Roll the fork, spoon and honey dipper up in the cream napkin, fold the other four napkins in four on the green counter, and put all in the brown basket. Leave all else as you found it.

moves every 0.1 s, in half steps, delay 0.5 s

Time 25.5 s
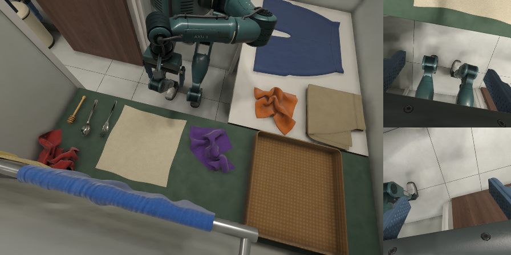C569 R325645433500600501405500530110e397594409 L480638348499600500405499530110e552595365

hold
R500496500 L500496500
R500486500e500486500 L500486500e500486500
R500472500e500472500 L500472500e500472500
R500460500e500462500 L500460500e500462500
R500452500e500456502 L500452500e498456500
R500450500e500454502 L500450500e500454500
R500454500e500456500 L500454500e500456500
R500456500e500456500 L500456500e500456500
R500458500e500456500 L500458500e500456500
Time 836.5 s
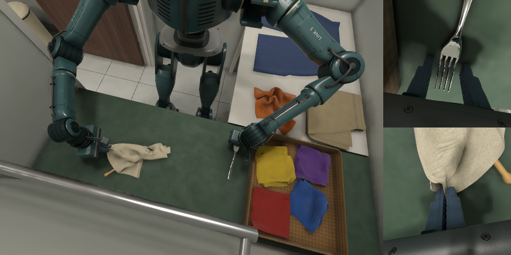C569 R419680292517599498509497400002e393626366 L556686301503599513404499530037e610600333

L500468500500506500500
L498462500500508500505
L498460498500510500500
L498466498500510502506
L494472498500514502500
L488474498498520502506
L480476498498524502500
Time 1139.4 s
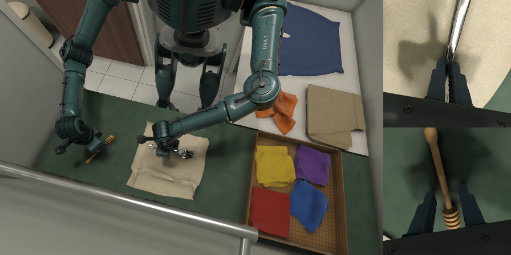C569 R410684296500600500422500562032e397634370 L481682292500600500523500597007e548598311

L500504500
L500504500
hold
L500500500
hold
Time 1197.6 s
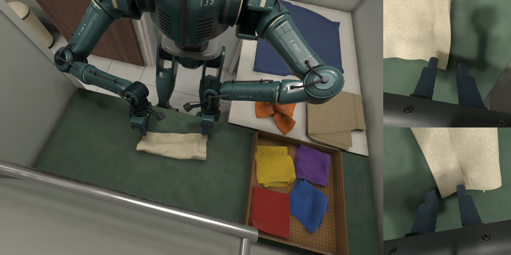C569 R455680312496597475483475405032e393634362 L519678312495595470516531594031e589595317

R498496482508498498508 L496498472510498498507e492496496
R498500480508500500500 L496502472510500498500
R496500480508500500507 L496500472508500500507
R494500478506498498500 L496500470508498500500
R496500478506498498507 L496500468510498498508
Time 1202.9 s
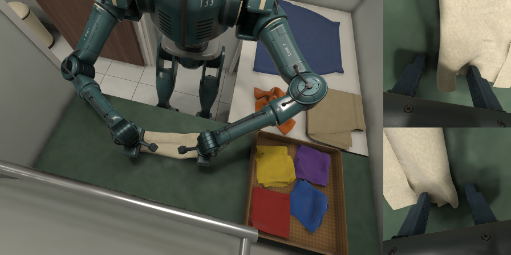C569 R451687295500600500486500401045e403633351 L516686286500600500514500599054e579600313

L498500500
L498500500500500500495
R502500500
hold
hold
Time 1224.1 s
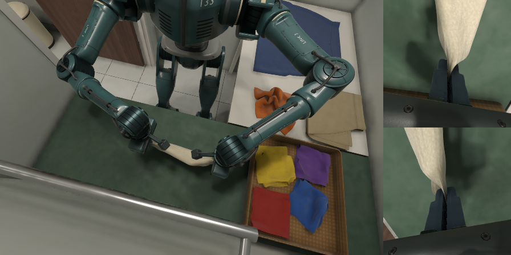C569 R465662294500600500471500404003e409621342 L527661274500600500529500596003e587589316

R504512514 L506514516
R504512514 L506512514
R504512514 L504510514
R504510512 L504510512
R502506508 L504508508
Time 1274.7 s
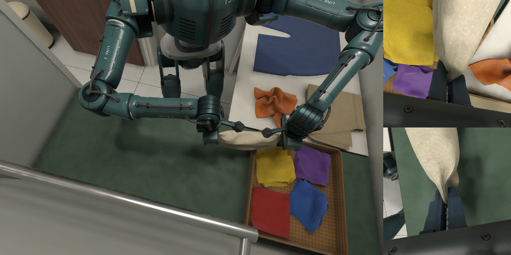C569 R524657299520598499495499400005e439610311 L589656294521598498511499599004e620580353

hold
hold
hold
hold
hold
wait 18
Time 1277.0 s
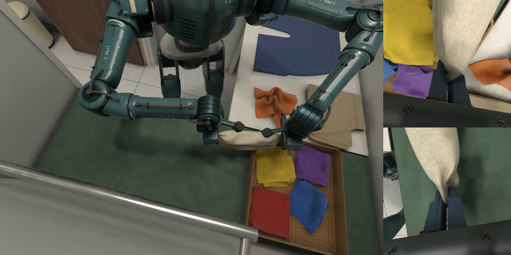C569 R524657299520598499495499400005e439610311 L589656294521598498511499599004e620580353

hold
hold
hold
hold
hold
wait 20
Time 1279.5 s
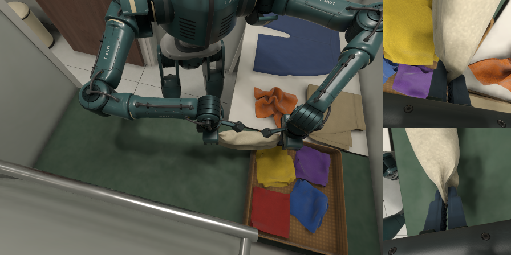C569 R524657299520598499495499400005e439610311 L589656294521598498511499599004e620580353

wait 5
R502500500 L502500500
R508500498 L508500496
R518500496500502498500 L518500490500502500500
R530500494 L528500486500504498500
R538500492500504498500 L536500482
R540498490498504498500 L540500480500504498500
R540498490498504498500 L542500480498504498500
R540500490500504498500 L542500480498504498500
R540500490500504496500 L540500482500504498500
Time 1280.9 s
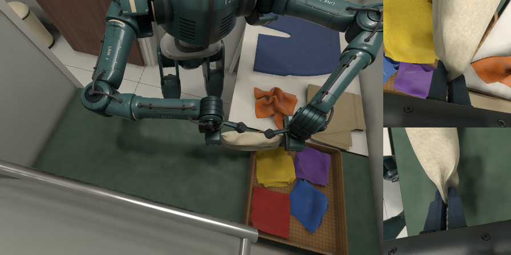C569 R527657298521598498494500400005e442611310 L592656292522598498513499599004e621580353

R540500490498504496500 L538500482500504498500
R542500492498504498500 L540500480500504498500
R542500492500504498500 L540500480498504498500
R542500490500504498500 L540500480498504498500e498502496
R540500490500504496500 L540502482500504496500e496500496
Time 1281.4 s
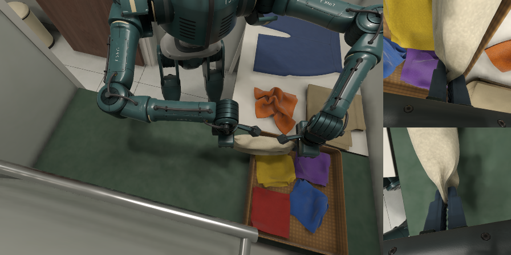C569 R538657295523597497490499400005e453611309 L603656287523597497516499599004e622582354

R540502490 L540500482500504496500e496502496
R540502490498504498500 L540502482498504498500
R542502492498504496500 L540502482498504498500
R542502492498504496500 L542504484500504496500
R542504492 L540504482500504496500
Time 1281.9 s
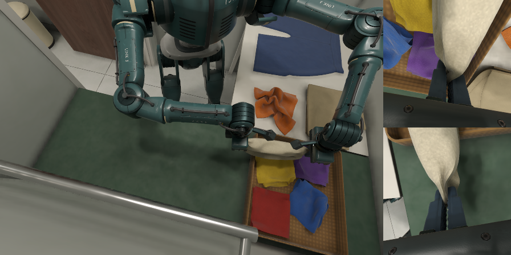C569 R550657293525597496486499401005e463611310 L614656282525597496520499598004e622583353

R542504490498504496500 L542506482498504496500
R542506490 L542508482498504496500
R542508490500504496500 L540508482498504494500
R542510492500504496500 L540508482
R542510492498504496500 L540508484498502496500
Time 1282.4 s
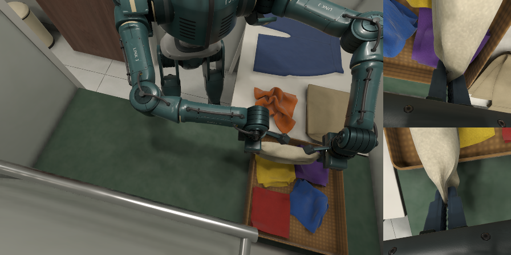C569 R561658290526596494483499401005e474610312 L625657277527596495524499597004e621586352

R542510492498504496500 L540508484498504496500
R538508492 L536510486500504496500
R532508492500502498500 L530508486500504496500
R524504494498502498500 L524506490498502496500
R518502498498502498500 L516504492
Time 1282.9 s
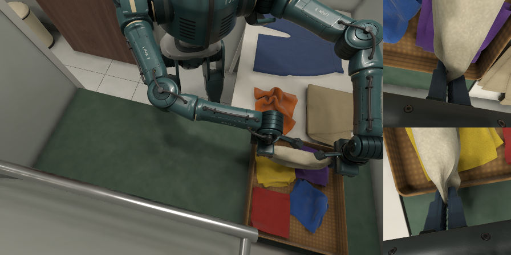C569 R573661288529595493479499402005e486611316 L637659272531595492526499596004e619590350

R510502498 L508502498
hold
hold
hold
R500506500 L500506498
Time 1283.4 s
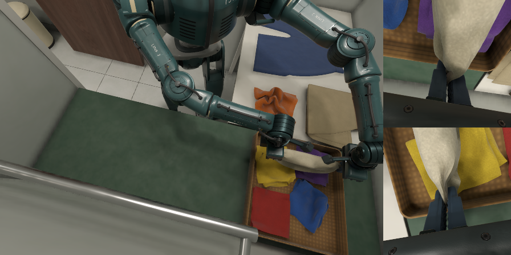C569 R581662286531595491477499403005e495610321 L644662269533594491529499596004e616594347

R500514498 L500514496
R500522498500500498500 L500522496
R500526498 L500526496
R500528498 L500528496502502500500
R500526498 L500526498
R500524498 L500526498
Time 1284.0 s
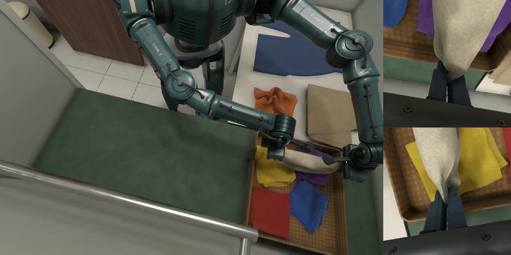C569 R581664286531595491477498403005e496611321 L645663269533594491529499596004e615596346

R500522498 L500522498
R500520498e504504504 L500520500
R500518500e504502502 L500518500
R502516502e504502504 L500518500
R502516502 L500516500
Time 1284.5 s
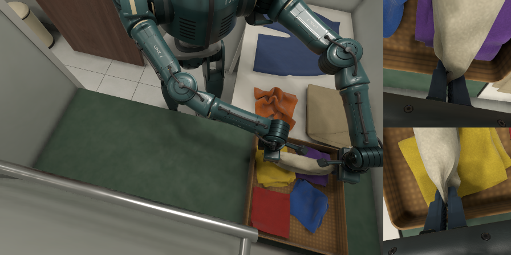C569 R581671285532594491477499403005e497614323 L645670268533594492529498596004e612601344

R502514502 L500514502
R502514504 L502514504
R502512504 L502512506
R502512504 L502512506
R502510506 L502510506
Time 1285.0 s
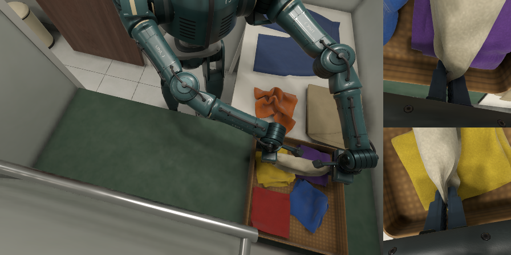C569 R581676285532594491477499403005e498615324 L645675268533594492529498596004e610604343

R502510506 L500510506
R502508506 L500508506
R502506506 L502506506e504492502
R502502506 L502502506
L500500504
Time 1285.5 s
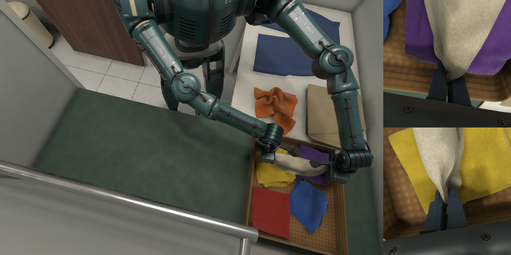C569 R582680286532594491477499403005e499617325 L645679269533594492529498596004e611606344

R500500500
hold
hold
hold
hold
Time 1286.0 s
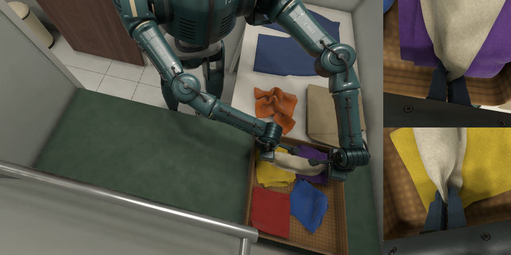C569 R582681288532594491477499403005e498618325 L645680270533594491529498596004e613604345

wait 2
R500502500502500500510 L500502500500500500510
R500502500502500500521 L500502500500500500521
hold
R500500500500500500527 L500500500498500500528
R498498500 L500498500
R498494500500500500513 L502494500500498500514
R498490500 L502490500
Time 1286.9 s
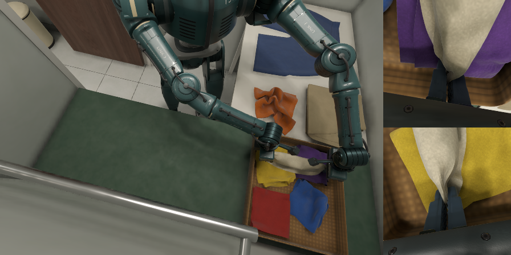C569 R582682288532595492477499403013e499618326 L645681271533594491529498596011e613605345

R498486500500500500503 L502486500
R500482500 L502482500
R500478500500500500503 L502478500500500500505
R500476502 L502474500
R498474502500500500503 L502474500500500500503
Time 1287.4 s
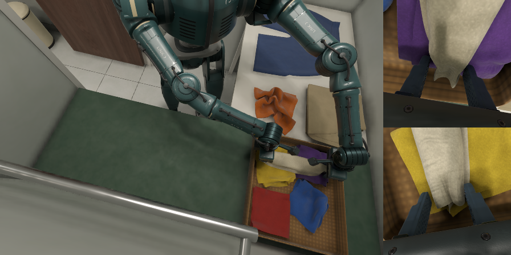C569 R582681288532595492477500403047e498618325 L646680271533594491529499596048e613604345

R498472500 L500472500
R498472500500500500504 L498472500500500500505
R498470500 L500470500
R498468500500500500505 L500468500500500500504
R498466500 L498466500
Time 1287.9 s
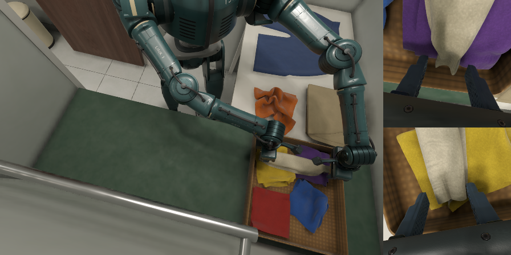C569 R582675288532595492477499403056e497616323 L646674270533594491529499596056e615600346

R498466502500500500503 L496466500500500500504
R496468500 L496468502
R498472500 L498470502
R498476502 L498476500
R498484502 L500484500
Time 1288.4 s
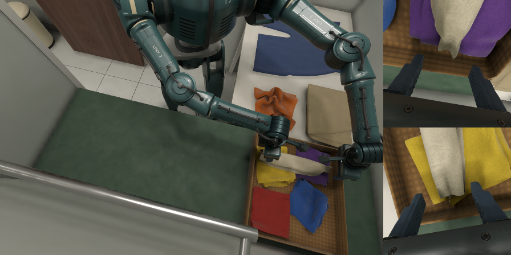C569 R581667288532595492477499403065e495612321 L646666271533594491529499596065e617595348

R500492500 L500492500
hold
hold
hold
hold
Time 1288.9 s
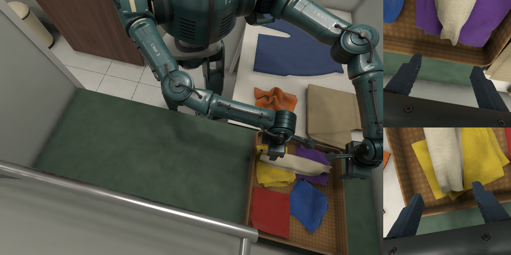C569 R581659288532594492477499403068e493609320 L645658271533594491529499596069e618592349

R492492500500502502505e494488494 L496494498500500500504
R484484498502502504511 L492484494500500498511
R474474498502504504500 L486474490498500496500
R466466498502504506507 L482468488498500496506
R464464498504504508500 L480464488498500496500e490476496
R466464498504506508505 L480462488498500496506e488474494
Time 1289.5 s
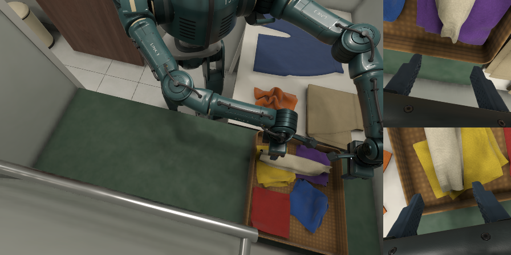C569 R580658288531595492477499403073e493608319 L645657271533594491529499596071e618591349

R466464498502506506500 L478462488
R466466498502504506505 L478462490498500498504
R466466496502502506500 L478462490498500496500
R468466498504502506504 L476462490500500496505
R466466496504502506500 L474460490500500498500
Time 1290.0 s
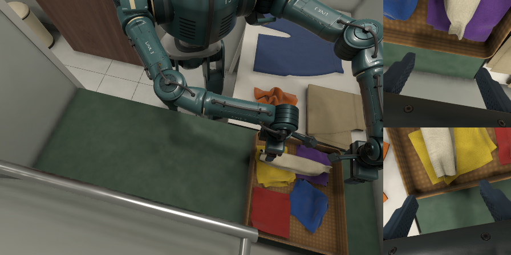C569 R572649287525597493473500404091e487604316 L640648268537592489529500596092e616586348

R466468496502502506505 L476460492498500498504
R468468498502502508500 L474460492498500496500
R470468498502502506503 L474460492500500496504
R470470496502502506500 L474462492
R472476496 L478466494500500498500
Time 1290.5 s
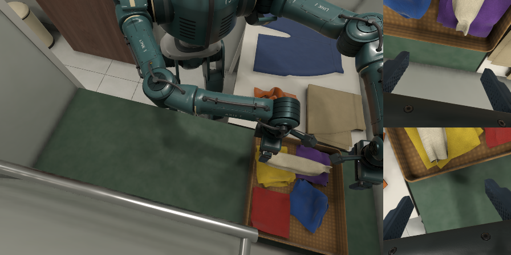C569 R563640287520598494470501405100e482599313 L634638265539591489529500596101e613581346

R482482498502500504500 L484476496
R488488498 L490484498e490486498
L494492498
hold
R500500500
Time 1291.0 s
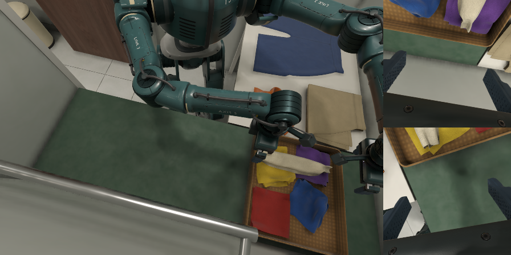C569 R554632286515599496468501405108e477595311 L627627263541590488529500596109e609577345

hold
hold
hold
hold
hold
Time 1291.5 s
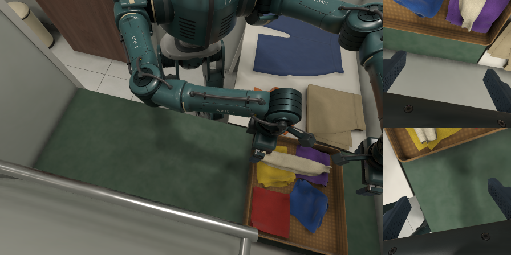C569 R553630285514599496468501405108e477594311 L625625263542590488529500596109e608575344

hold
hold
hold
hold
hold
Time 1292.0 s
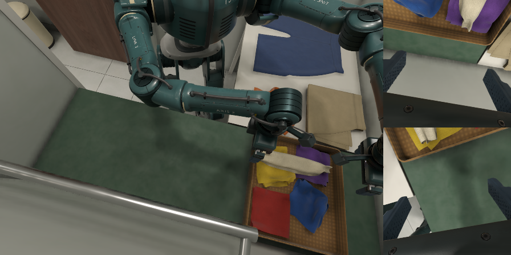C569 R553630285514599496468501405108e477594311 L625625263542590488529500596109e608575344

hold
hold
hold
hold
hold
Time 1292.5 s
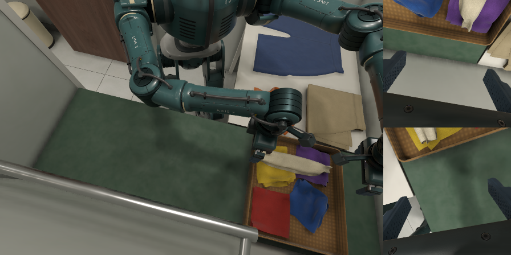C569 R553630285514599496468501405108e477594311 L625625263542590488529500596109e608575344

done
